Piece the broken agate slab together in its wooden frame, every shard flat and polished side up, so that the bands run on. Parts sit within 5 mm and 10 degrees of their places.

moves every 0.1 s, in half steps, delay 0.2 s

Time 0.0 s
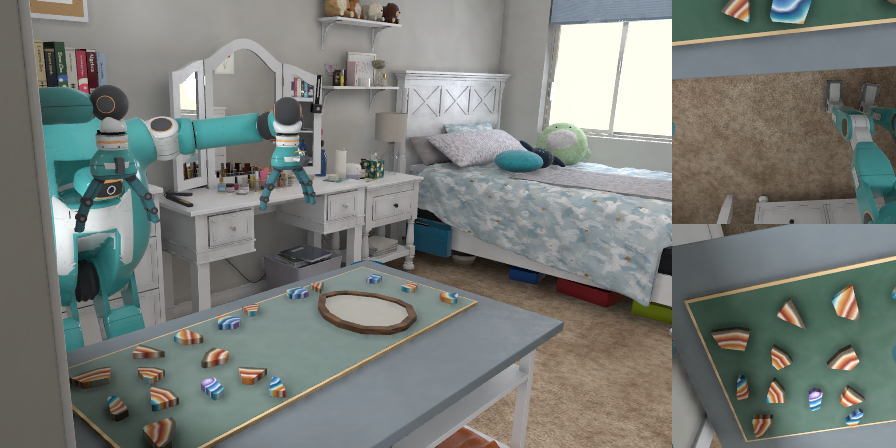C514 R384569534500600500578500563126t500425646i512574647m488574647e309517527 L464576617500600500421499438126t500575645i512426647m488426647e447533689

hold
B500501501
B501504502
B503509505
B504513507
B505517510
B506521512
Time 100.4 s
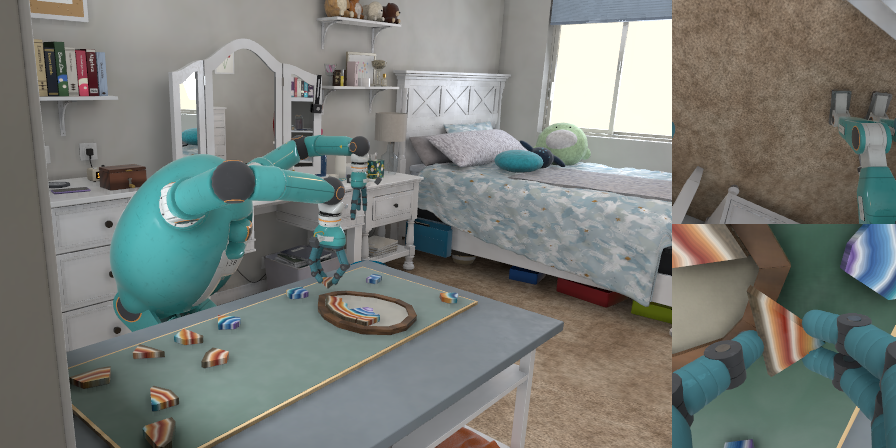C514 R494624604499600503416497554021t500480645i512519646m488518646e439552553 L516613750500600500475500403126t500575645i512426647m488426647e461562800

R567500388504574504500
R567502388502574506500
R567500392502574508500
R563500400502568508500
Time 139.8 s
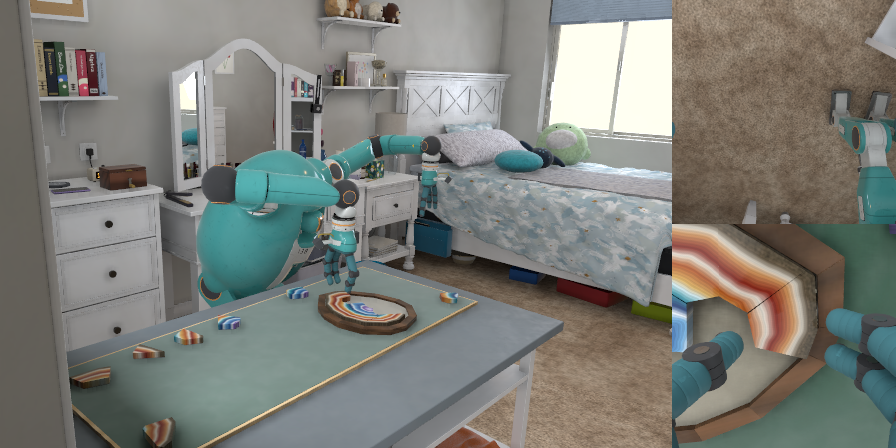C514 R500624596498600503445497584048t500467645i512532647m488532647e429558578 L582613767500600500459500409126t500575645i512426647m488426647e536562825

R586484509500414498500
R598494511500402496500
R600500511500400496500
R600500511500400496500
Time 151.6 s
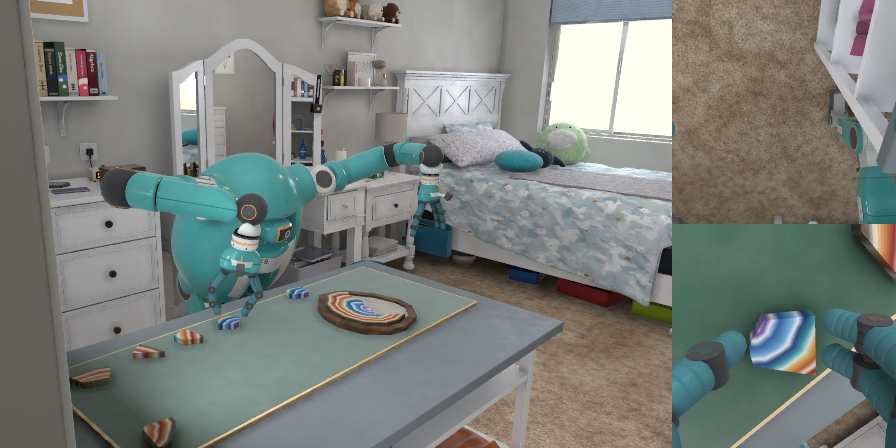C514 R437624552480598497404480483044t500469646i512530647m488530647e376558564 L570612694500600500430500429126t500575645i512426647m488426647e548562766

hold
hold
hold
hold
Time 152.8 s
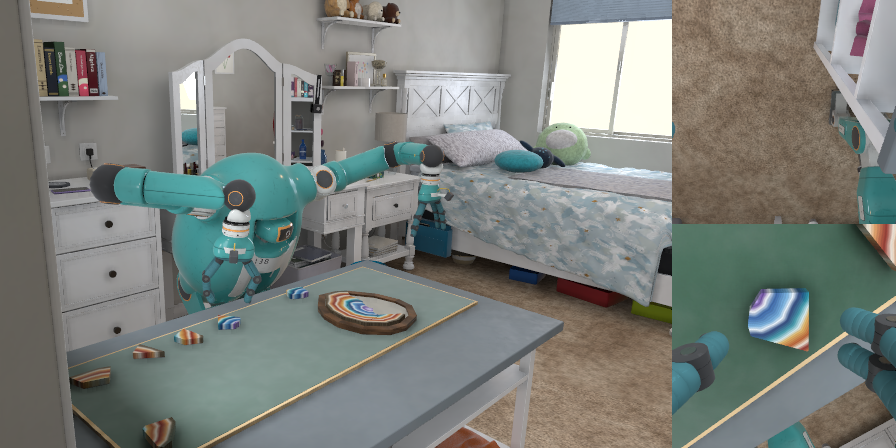C514 R436618556491600498403491478065t500458646i512540647m488540647e368557568 L571613695500600500430500429126t500575645i512426647m488426647e548562766

hold
hold
hold
R502518502t500502500i500498500m500498500
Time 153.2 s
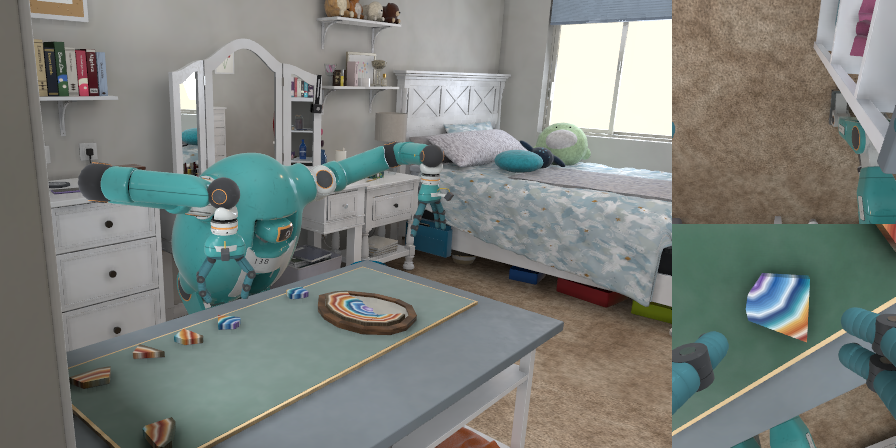C514 R434618558500600499403500475066t500458646i512541647m488541647e360557572 L571613695500600500430500429126t500575645i512426647m488426647e548562766

R504536504500498500500t500506499i500495499m500495499
R504552504t500502500i500498500m500498500
R504560502500498500500t500499500i500501500m500501500
R502554502m500502500
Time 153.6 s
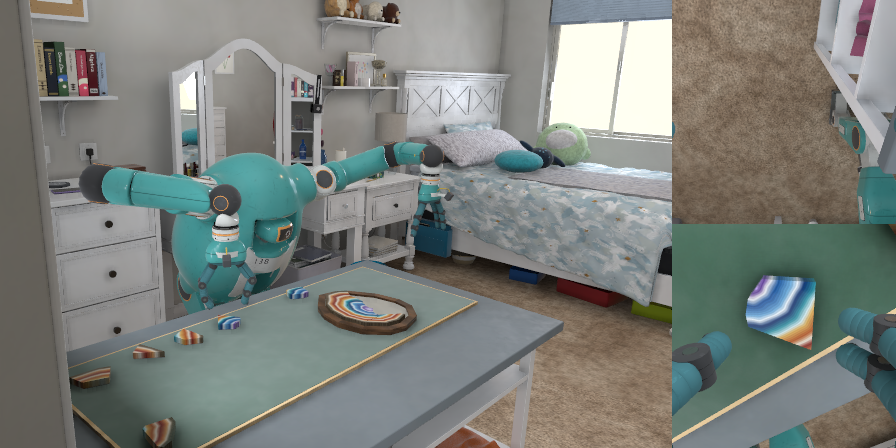C514 R434623558500600500403500474060t500461645i512538646m488538647e361558572 L571613695500600500430500429126t500575645i512426647m488426647e548562766

R502538502
R500518500
R500506500
hold
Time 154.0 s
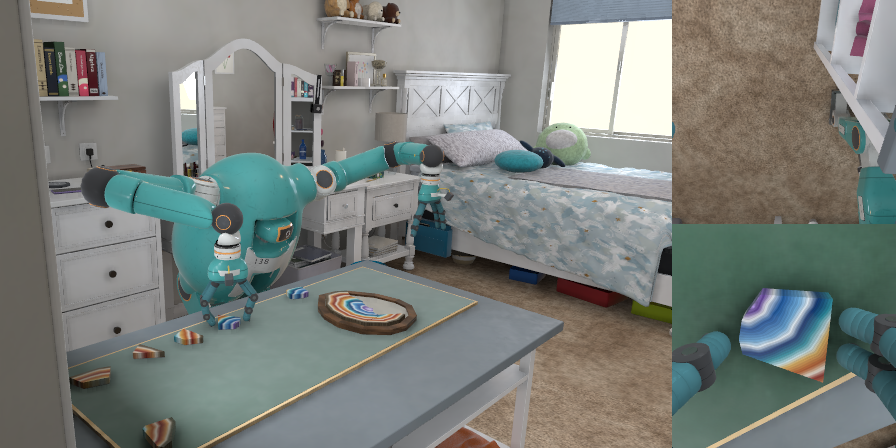C514 R435633559500600500404500473063t500459646i512540647m488540647e362559570 L571613695500600500430500429126t500575645i512426647m488426647e548562766

hold
Rt500505500i500495500m500495500
hold
Rt500505500i500495500m500495500
Rt500505500i500495500m500495500
Rt500505500i500495500m500495500
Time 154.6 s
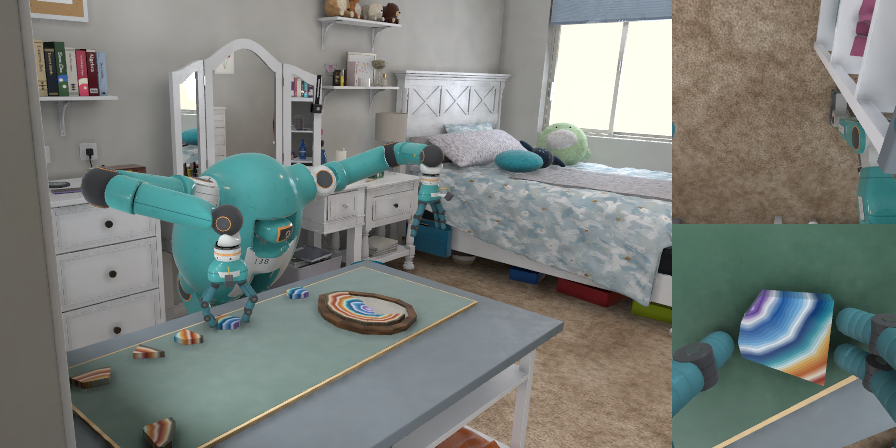C514 R435633559500600500404500473057t500462646i512537647m488537647e362559570 L571613695500600500430500429126t500575645i512426647m488426647e548562766

Rt500505500i500495500m500495500
Rt500500499i500499500m500495500
Rt500503499i500498499m500498499
Rt500508498i500495499m500496499
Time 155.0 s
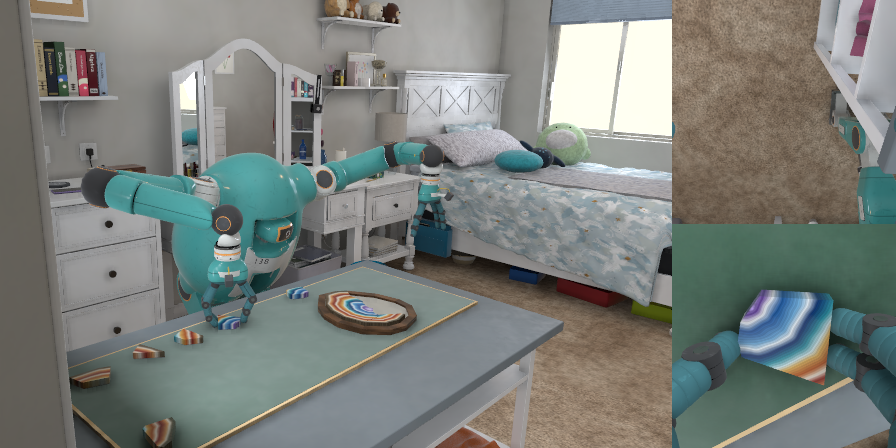C514 R435633559500600500404500473049t500466646i512533647m488531647e362559570 L571613695500600500430500429126t500575645i512426647m488426647e548562766

Rt500513497i500492498m500494498
Ri500491499m500492499
Rt500512498
hold
Rt500511498i500491498
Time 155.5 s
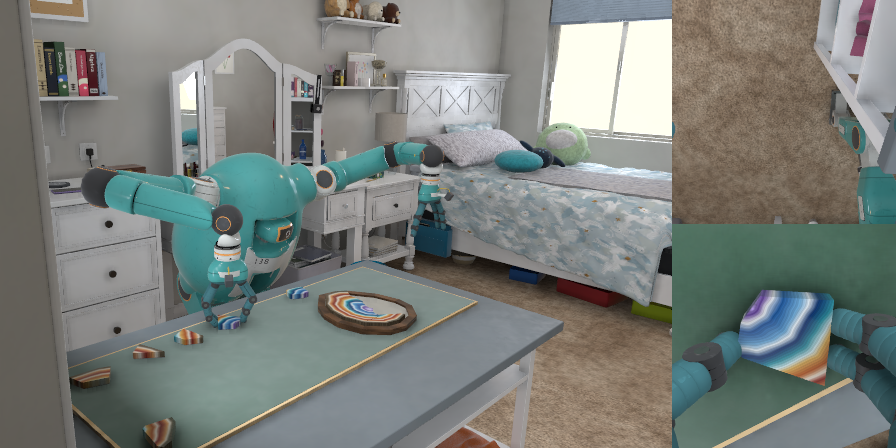C514 R435633559500600500404500473047t500468645i512532647m488531646e362559570 L571613695500600500430500429126t500575645i512426647m488426647e548562766

hold
R500488500
R500466500
R520454502500516500500
R556458506498548502500
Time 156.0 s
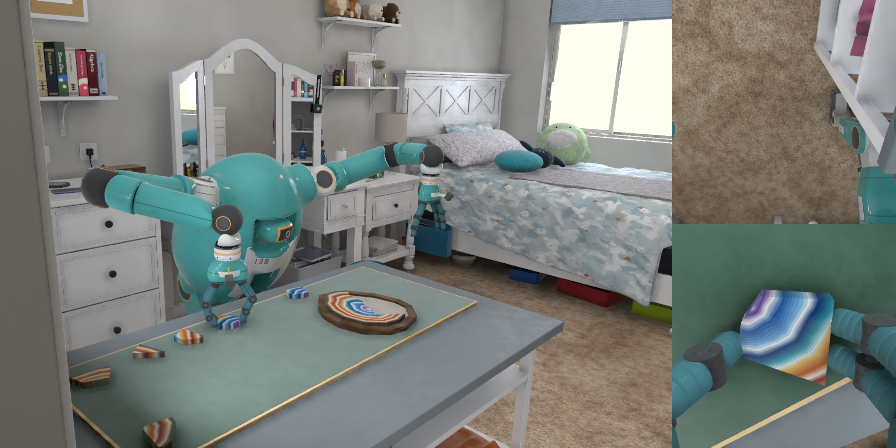C514 R435632559500600500404500473047t500468645i512532647m488531647e362559570 L571613695500600500430500429126t500575645i512426647m488426647e548562766

R588472511496572504500e586490465
R602486515496584504500
R606496515494590502500
R606502515492592502500
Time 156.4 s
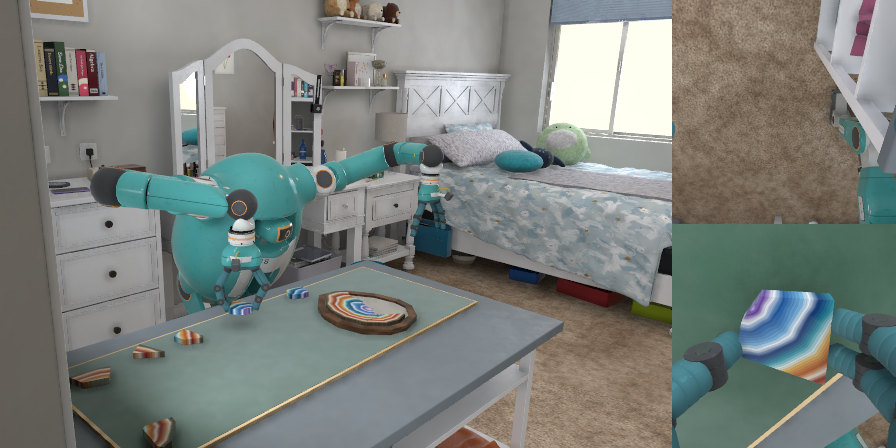C514 R445624560498600499400498503047t500468645i512532647m488531647e372558566 L571612695500600500430500429126t500575645i512426647m488426647e548562766

R608500515492592502500
R606498515492592500500e616494499
R606498515490592500500e614492509
R604500513488592500500e614496517
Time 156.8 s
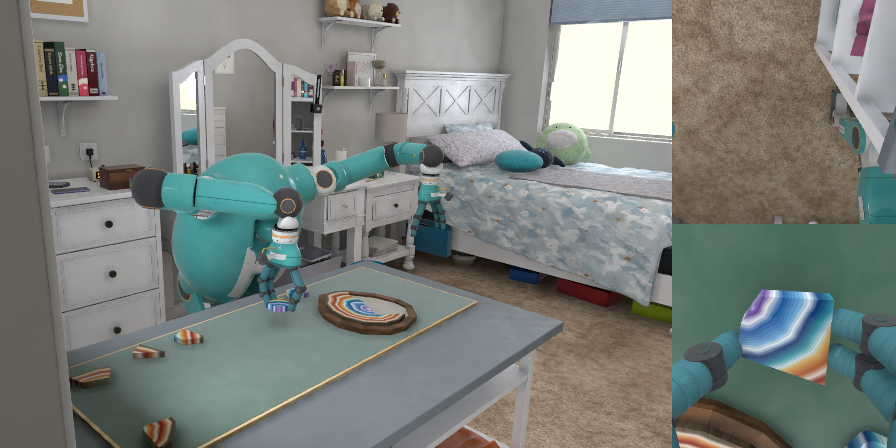C514 R468624563494600496424498564047t500468645i512532647m488531647e397558561 L571613695500600500430500429126t500575645i512426647m488426647e548562766

R606500515488592498500e614502525
R606500515486592498500e612502535
R604500515486590498500e612502545
R606498513484590496500
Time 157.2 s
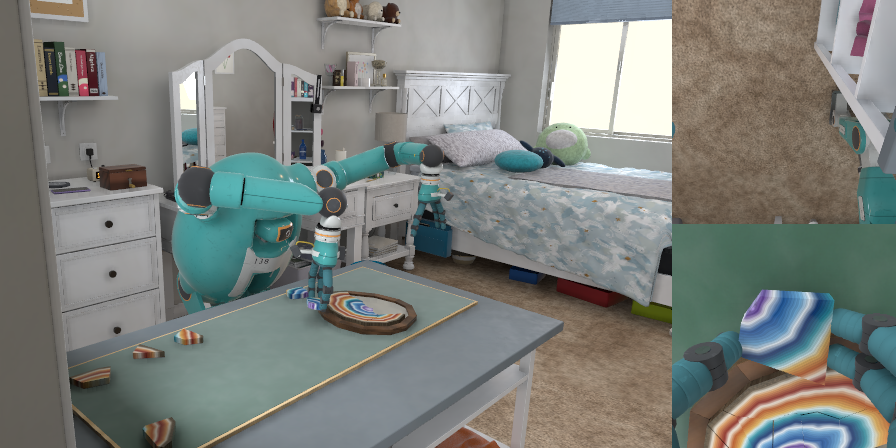C514 R491624566490599494481505598047t500468645i512532647m488531647e422557564 L571613695500600500430500429126t500575645i512426647m488426647e548562766

R604500513484588496500
R600498513484586496500
R584500511486572496500
R564500508488554496500
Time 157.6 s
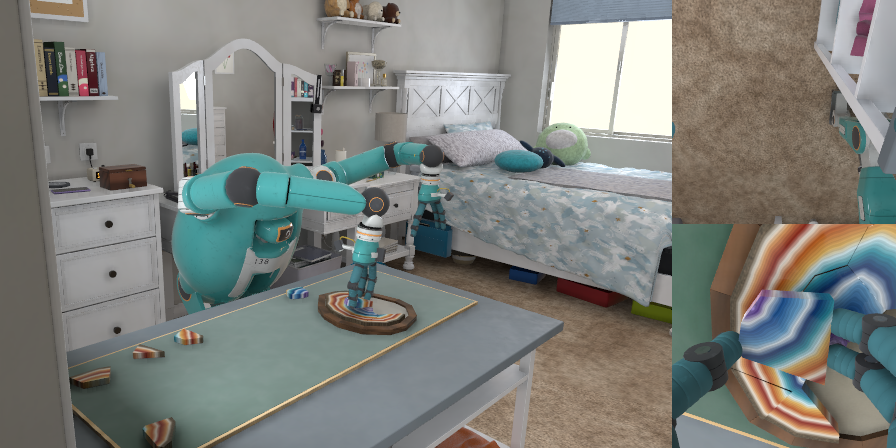C514 R513624569486599491545515588047t500468645i512532647m488531647e446559576 L571613695500600500430500429126t500575645i512426647m488426647e548562766

R538500504492532496500
R514500500496514498500
hold
R500500498
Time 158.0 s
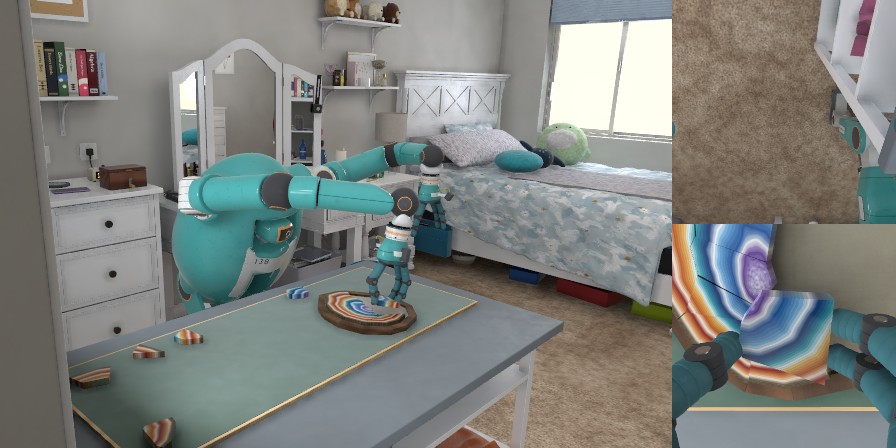C514 R527624571484598489577520561047t500468645i512532647m488531647e462564590 L571613695500600500430500429126t500575645i512426647m488426647e548562766

hold
hold
R502504502
R504510504500498500500
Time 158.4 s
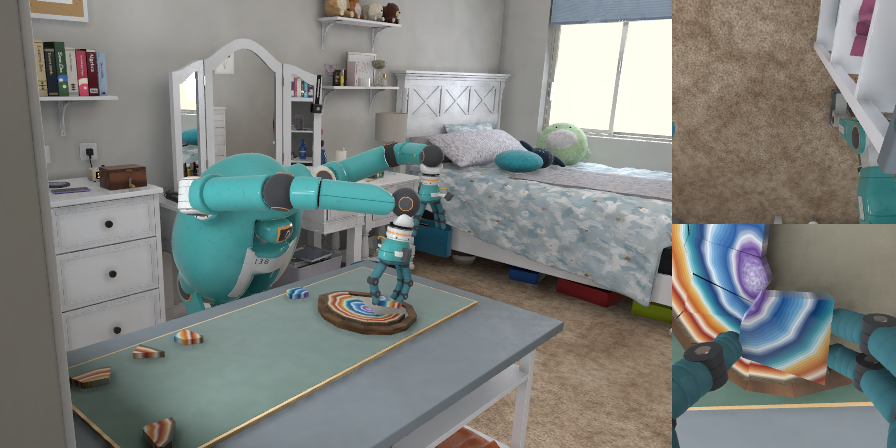C514 R527624571484598488578520559047t500468645i512532647m488531647e463564591 L571613695500600500430500429126t500575645i512426647m488426647e548562766

R504516504
R500520502
R500520500
R498516498
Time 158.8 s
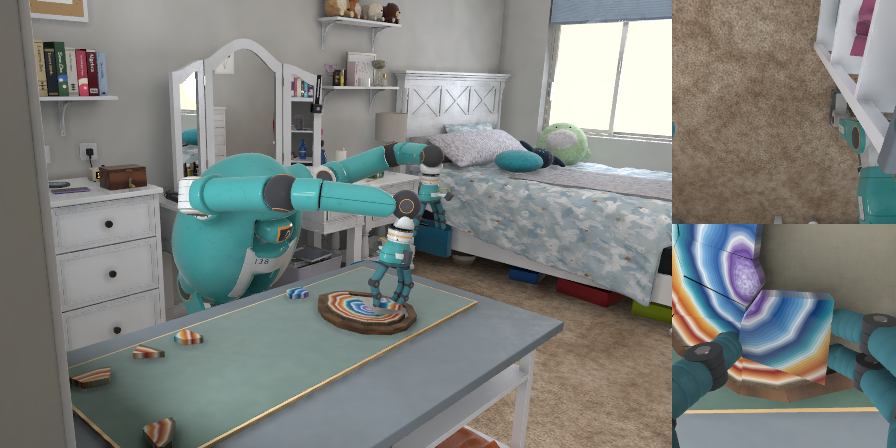C514 R528626571484598488577520560047t500468645i512532647m488531647e464565591 L571613695500600500430500429126t500575645i512426647m488426647e548562766

R498510498
R498504496
R500500496
R500500496
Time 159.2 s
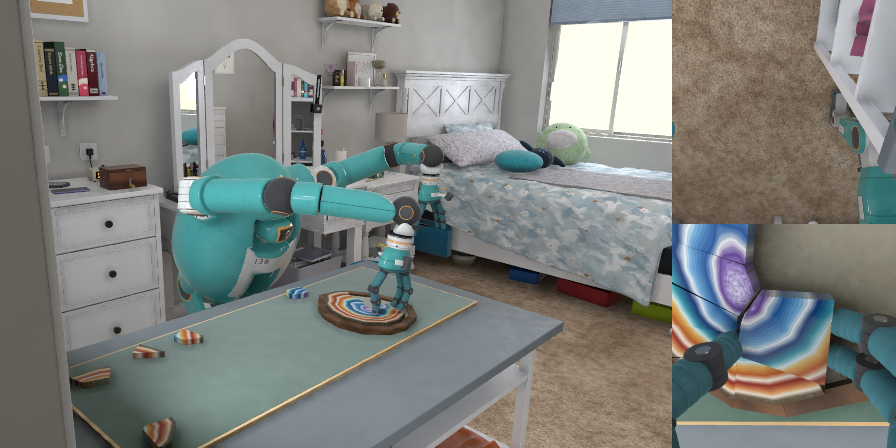C514 R528629571484598488577520560047t500468645i512532647m488531647e463567590 L571613695500600500430500429126t500575645i512426647m488426647e548562766

R498500496
hold
hold
hold
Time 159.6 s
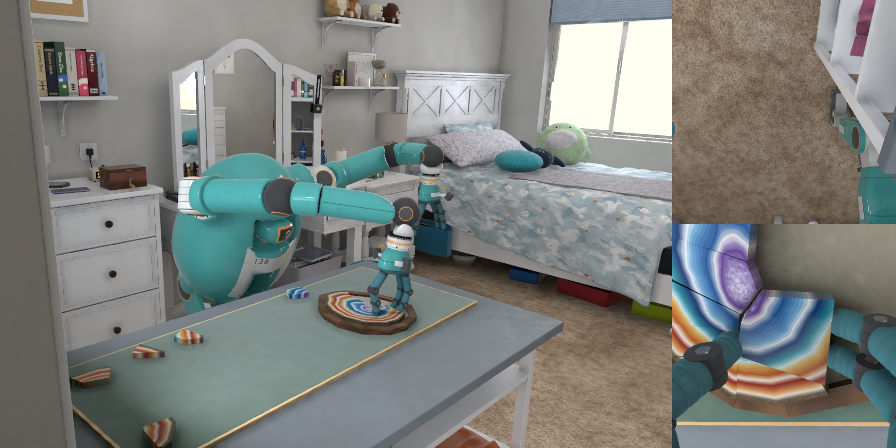C514 R528630570484598488577520560047t500468645i512532647m488531647e463567590 L571613695500600500430500429126t500575645i512426647m488426647e548562766

Rt500505499i500495499m500495499
Rt500501500i500499500m500500501
Rt500498500i500501500m500502500
Rt500497500i500503500m500503500
Rt500497500i500503500
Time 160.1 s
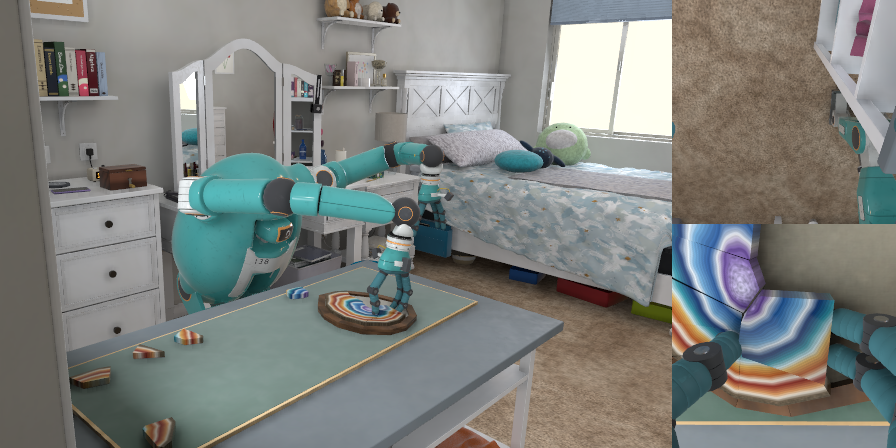C514 R527630570484598488577520560049t500467646i512533647m488532647e463567590 L571613695500600500430500429126t500575645i512426647m488426647e548562766

Rm500502500
Ri500501500
Rt500499500i500499500
Ri500499500
hold
R500494500
R500486500
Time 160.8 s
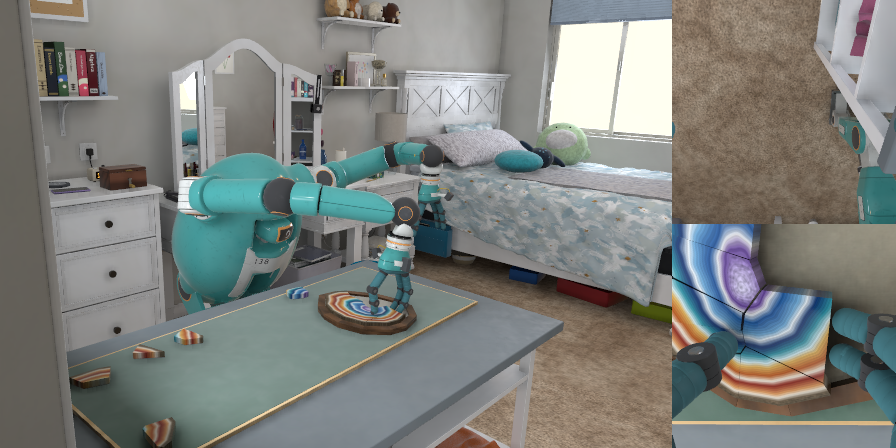C514 R527629570484598488577520560054t500464645i512536647m488535647e463567590 L571613695500600500430500429126t500575645i512426647m488426647e548562766

R500478500
R500474500
R500478500
hold
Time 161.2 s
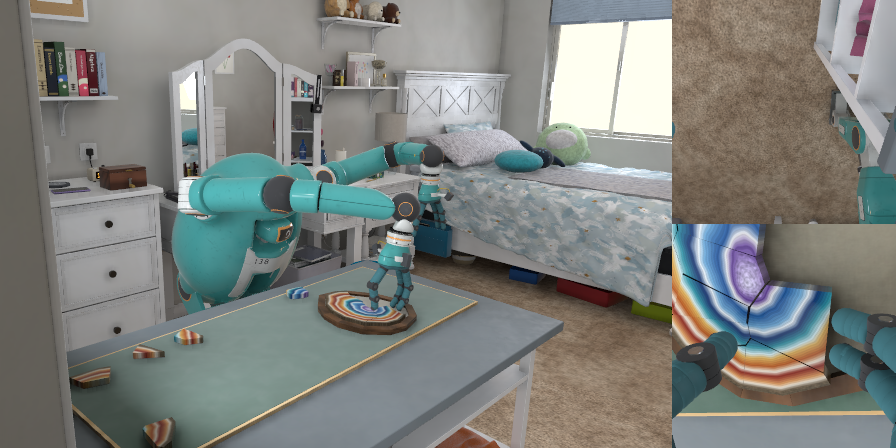C514 R527626570484598488577520560055t500464645i512536647m488535647e463566590 L571613695500600500430500429126t500575645i512426647m488426647e548562766

hold
R500500500
hold
R492488504502494500500t500497500i500502500m500503500
R482470512504486500500
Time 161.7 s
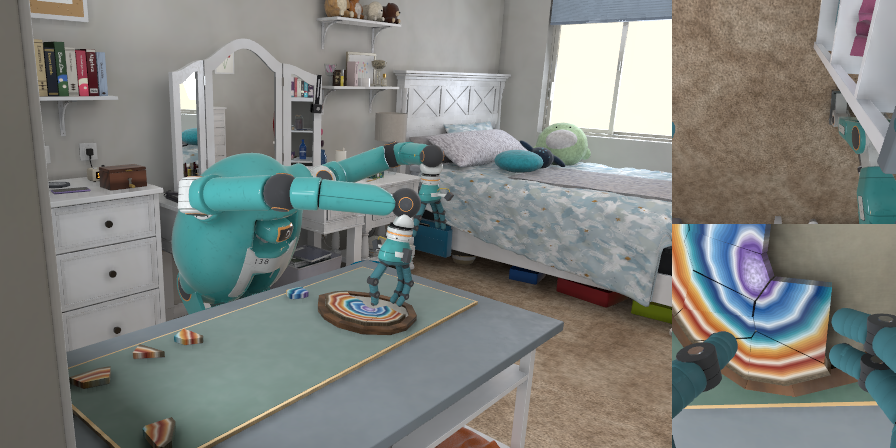C514 R527624570484598488577520560055t500464645i512536647m488535647e463564591 L571613695500600500430500429126t500575645i512426647m488426647e548562766

R464464522506472500500t500498500
R446478534510456500500
R434492542512446500500
R426498547512440500500
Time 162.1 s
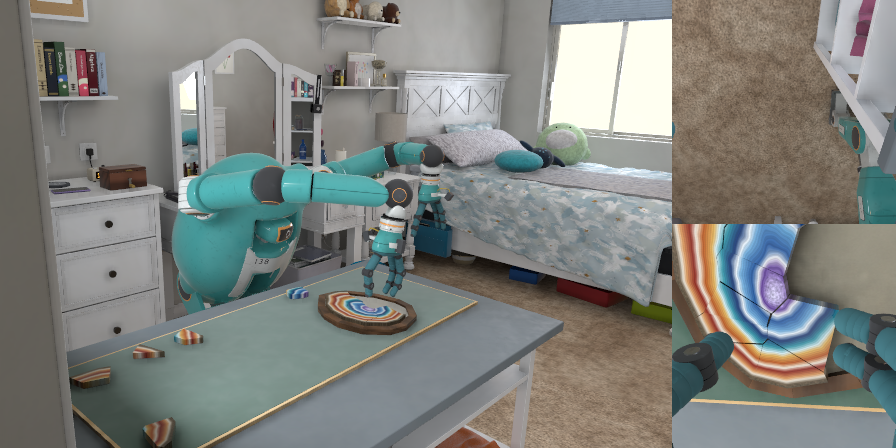C514 R522619574486598489567518572059t500461645i512537647m488538647e457559586 L571613695500600500430500429126t500575645i512426647m488426647e548562766

R414498557514428500500
R400500563516418500500
R391502569516410498500e406488457
R387502571514408496500
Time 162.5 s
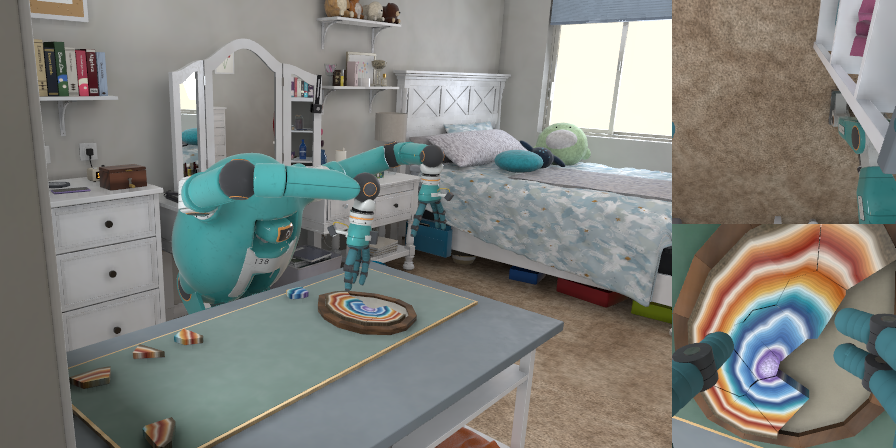C514 R505618585491599492525510596059t500461645i512537647m488538647e440554573 L571613695499600500430499429126t500575645i512426647m488426647e548562766

R387500571512408496500
R396500565510414496500
R420500551508432498500
R446502536506452498500
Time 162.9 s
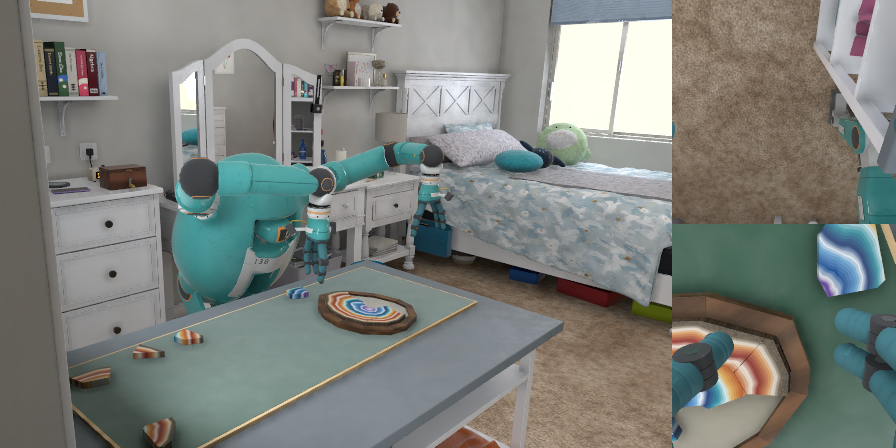C514 R481618600498600497460502592059t500461645i512537647m488538647e419552565 L571613695500600500430499429126t500575645i512426647m488426647e548562766

R474502520504476500500
R492500506
hold
R502500500500500500500
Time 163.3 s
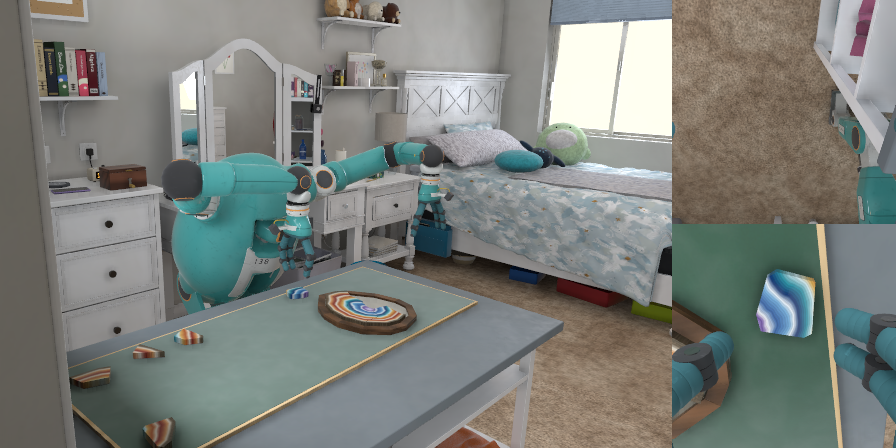C514 R472618606500600500435500576059t500461645i512537647m488538647e410553563 L571613695500600500430500429126t500575645i512426647m488426647e548562766

R502504500
R502520502500498500500
R504538504e512512498
R506554506500498500500e520520498
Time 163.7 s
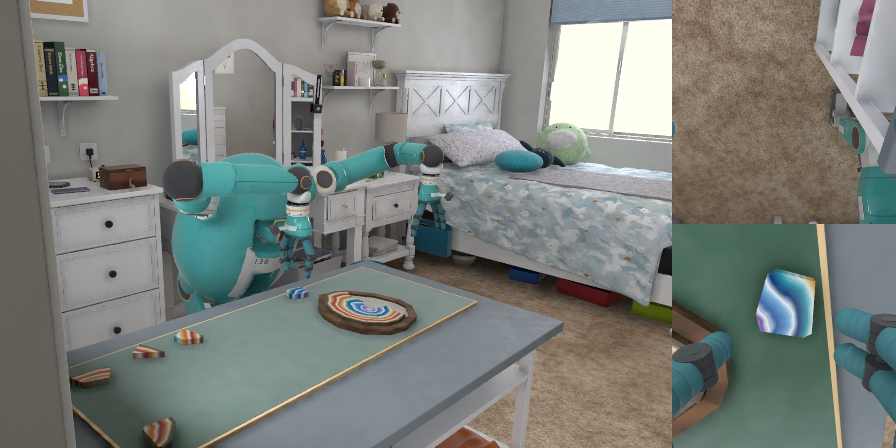C514 R472619606500600500435500576059t500461645i512537647m488538647e410553563 L571613695500600500430500429126t500575645i512426647m488426647e548562766

R508560506500496500500e520524496
R504552504
R502536502
R500516500
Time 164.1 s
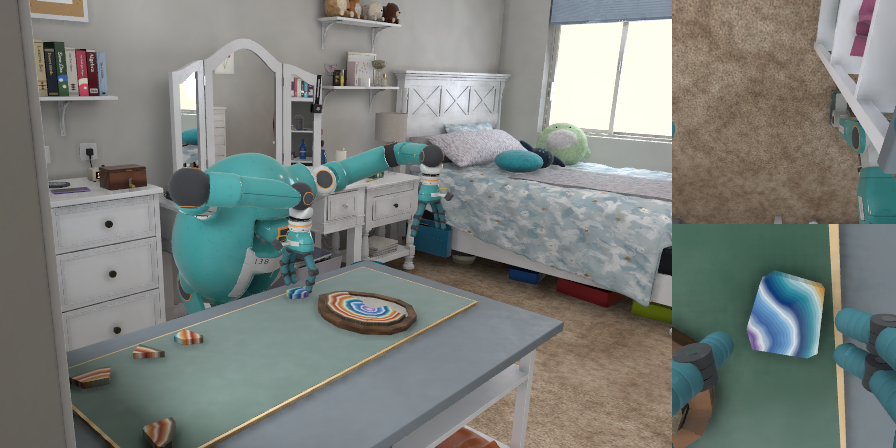C514 R473630607500600500433500574059t500461645i512537647m488538647e414557562 L571613695500600500430500429126t500575645i512426647m488426647e548562766

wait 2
Rt500501500i500499500m500499500
Rt500505500i500495500m500495500
hold
Rt500505500i500495500m500495500
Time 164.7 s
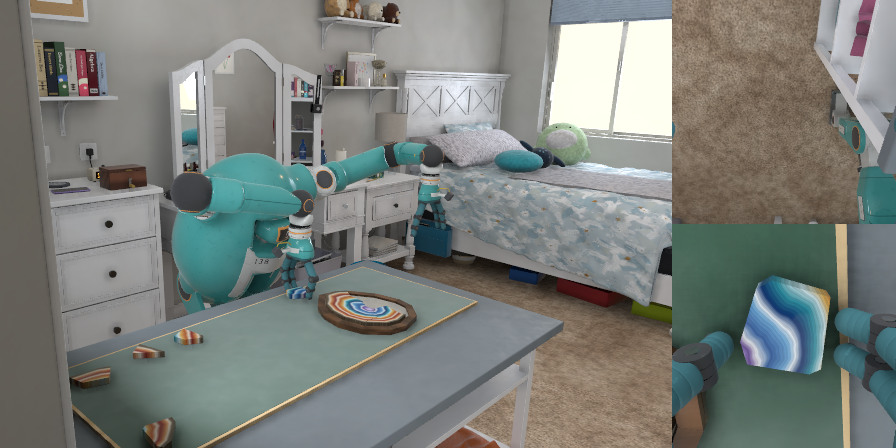C514 R473633607500600500433500574059t500461645i512537647m488538647e415560562 L571613695500600500430500429126t500575645i512426647m488426647e548562766

Rt500505500i500495500m500494500
Rt500505500i500495500m500494500
Rt500505500i500495500m500494500
Rt500499500i500500499m500494500
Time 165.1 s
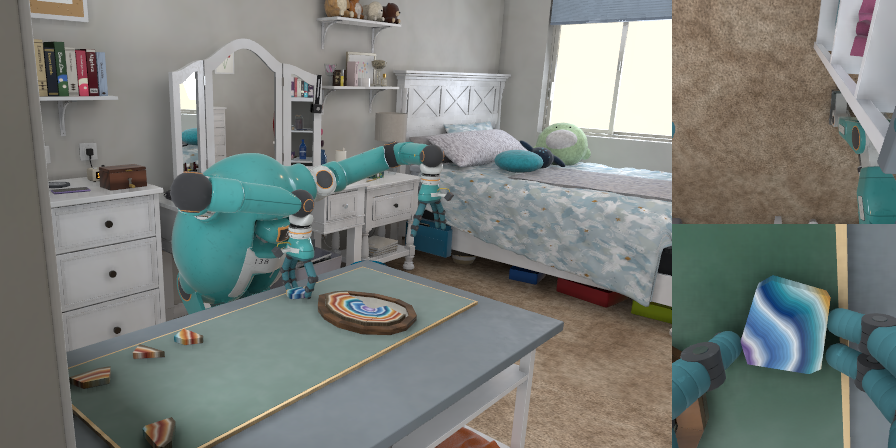C514 R473633607500600500433500574048t500467646i512532647m488532647e415560562 L571613695500600500430500429126t500575645i512426647m488426647e548562766

Rt500504499i500497499m500497499
Rt500508498i500494498m500495498
Rt500513497i500491499m500493498
Rm500492498
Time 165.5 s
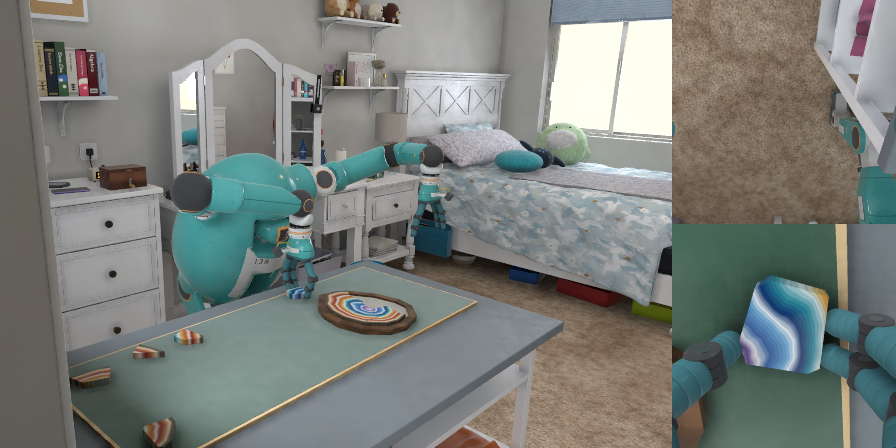C514 R473633607500600500433500574044t500468646i512530646m488528647e415560562 L571613695500600500430500429126t500575645i512426647m488426647e548562766

Rt500512497i500491498
Ri500491498
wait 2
R502486500
R502462500500502500500
R526452486498524502500
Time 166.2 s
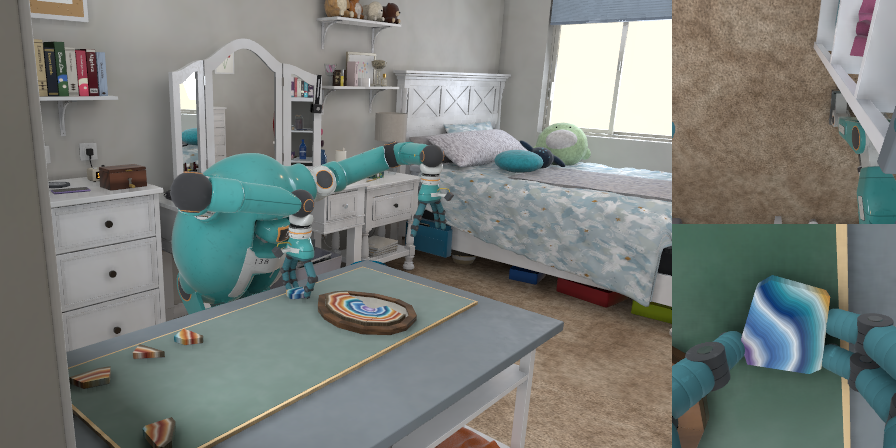C514 R473633607500600500433500574042t500469645i512530647m488528647e415560562 L571613695500600500430500429126t500575645i512426647m488426647e548562766

R566460468494556504500
R598476455490580506500e576480527
R610490449488592506500
R610498447486596504500
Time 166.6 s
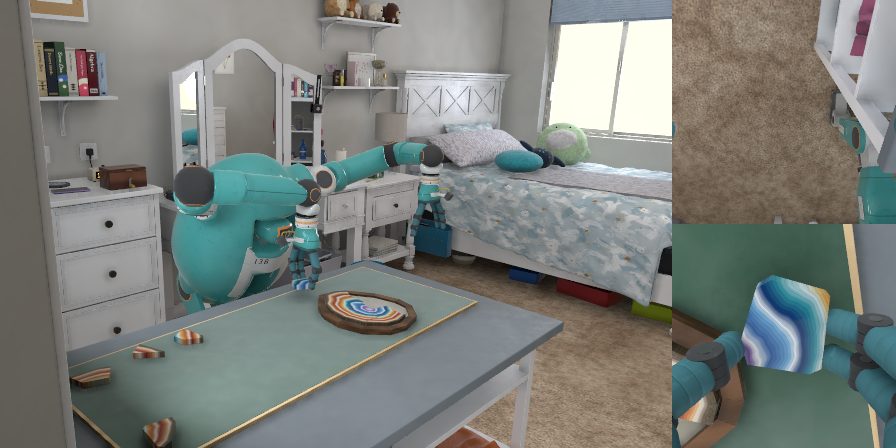C514 R479625604499600498449501586042t500469645i512530647m488528647e419556564 L570612695500600500430500429126t500575645i512426647m488426647e548562766

R610500447484596502500
R610500447482592500500
R606500449480588498500
R590502457482576496500
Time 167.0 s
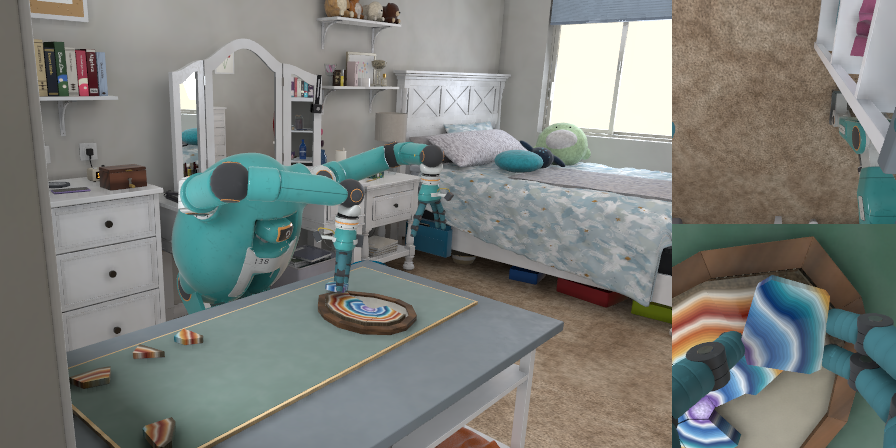C514 R503624593491599492515509598042t500469645i512530647m488528647e438555572 L571613695500600500430500429126t500575645i512426647m488426647e548562766

R566500468486556496500
R540500478490534498500
R516500490494514498500
hold
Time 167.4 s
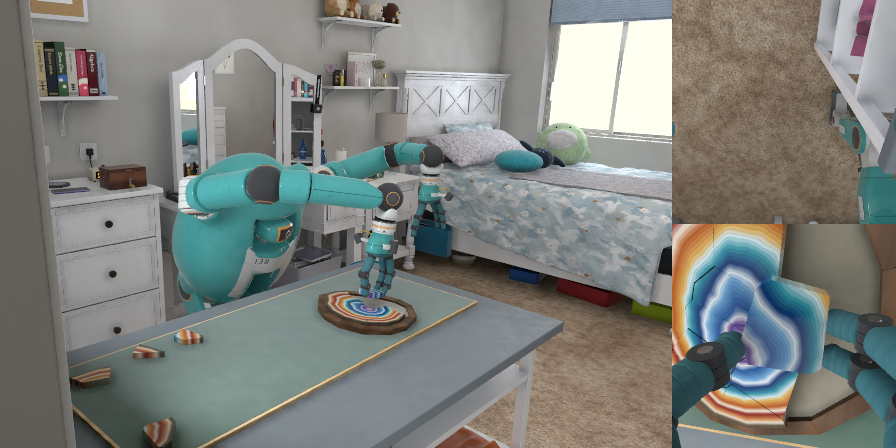C514 R522624584486598487564519574042t500469645i512530647m488528647e455559584 L571613695500600500430500429126t500575645i512426647m488426647e548562766

hold
R498506498500498500500
R496512496
R496518498500498500500
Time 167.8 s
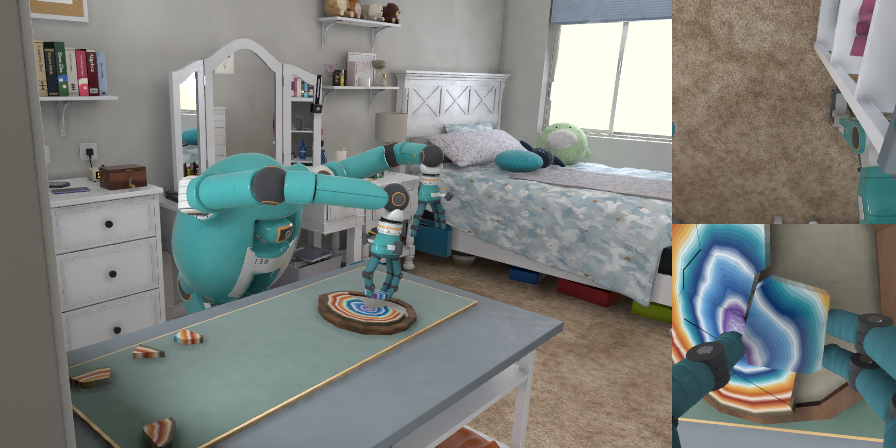C514 R524624582486598485569520570042t500469645i512530647m488528647e457559585 L571613695500600500430500429126t500575645i512426647m488426647e548562766

R498520500
R500520500
R500516500
R498508498
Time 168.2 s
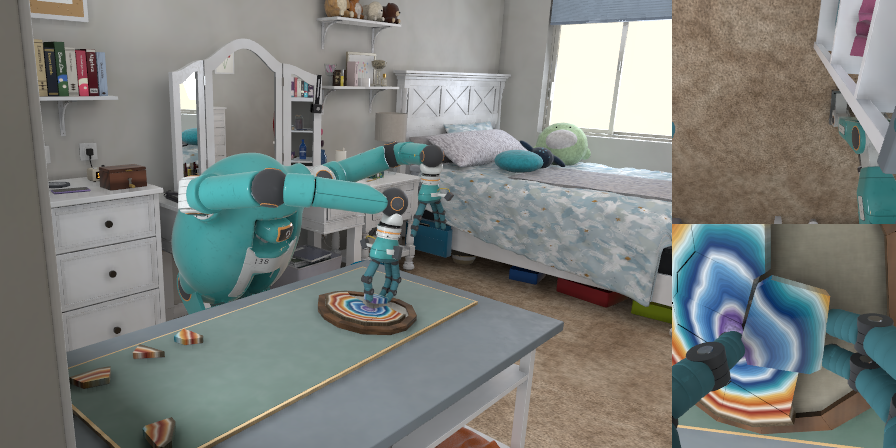C514 R523627582487598485568520570042t500469645i512530647m488528647e457561584 L571613695500600500430500429126t500575645i512426647m488426647e548562766

R496504496
R496500494
hold
R498498498
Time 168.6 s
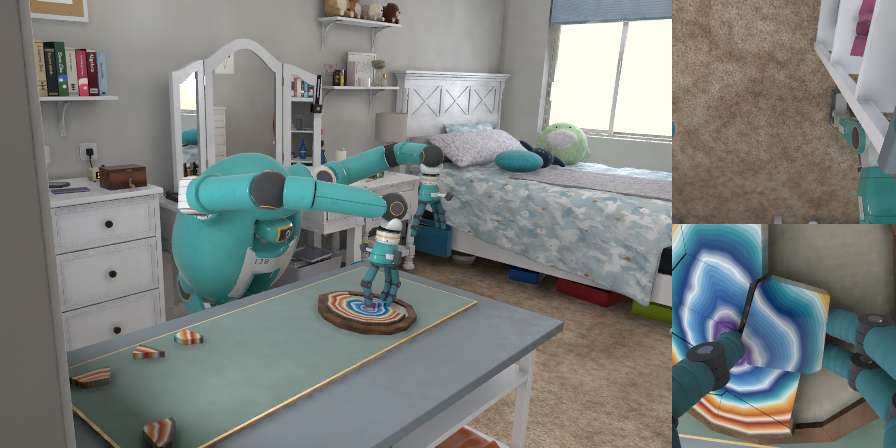C514 R523630582487598485568520570042t500469645i512530647m488528647e457562584 L571613695500600500430500429126t500575645i512426647m488426647e548562766

R498500498
hold
hold
hold
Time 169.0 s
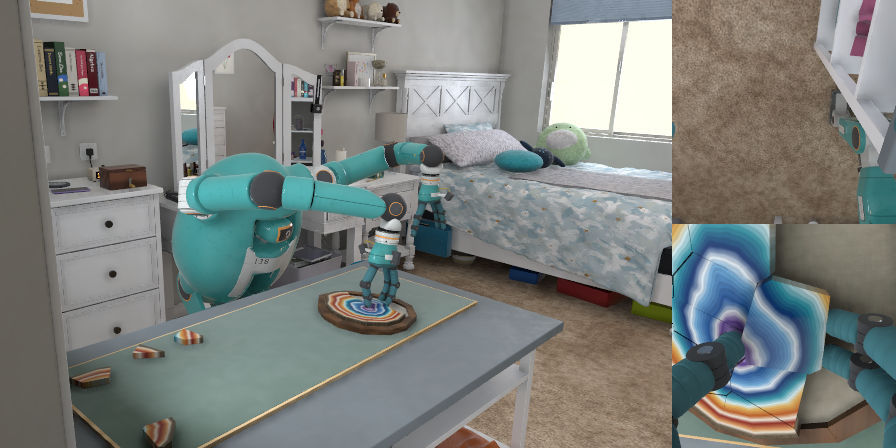C514 R522629581487598485568520570042t500469645i512530647m488528647e456562583 L571613695500600500430500429126t500575645i512426647m488426647e548562766

Rt500506499i500495499m500496499
Rt500499500i500499500m500499500
Rt500498500i500501500m500501500
Rt500497500i500503500m500503500
hold
Rt500499500m500503500
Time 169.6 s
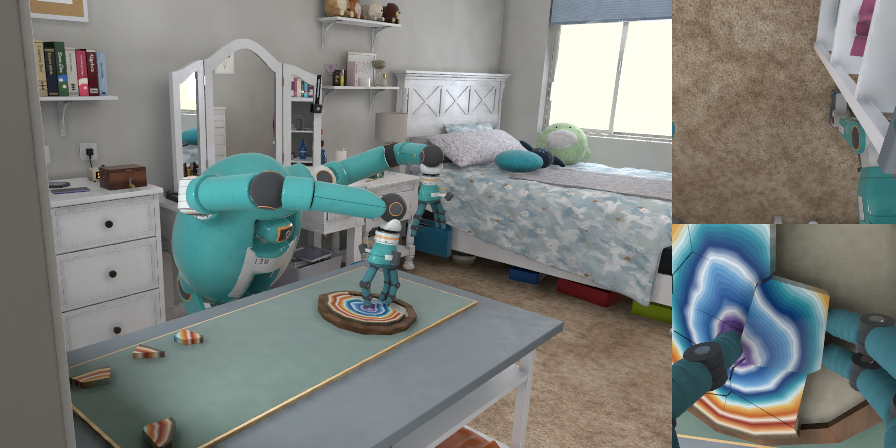C514 R522630581487598485568520570046t500467645i512531647m488529647e456562583 L571613695500600500430500429126t500575645i512426647m488426647e548562766

hold
hold
R500494500
R500486500
R500478500
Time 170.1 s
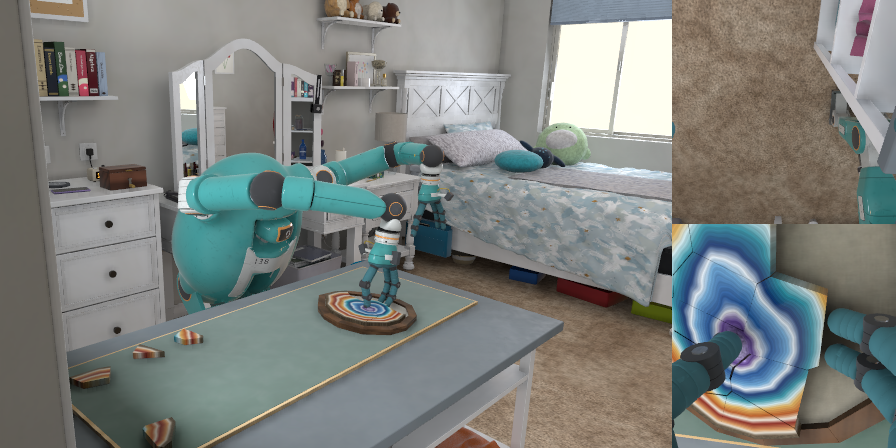C514 R522629581487598485568520570049t500466645i512533647m488532647e456562583 L571613695500600500430500429126t500575645i512426647m488426647e548562766

R500474500
R500478500
hold
hold
